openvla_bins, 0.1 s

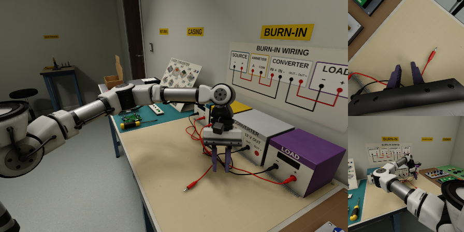R 145 160 563, -2 100 6, -99 -2 14, 26. Base. Camera 466, -2 -90 -43

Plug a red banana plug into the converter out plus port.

119 128 131 130 152 138 60 128 128 128
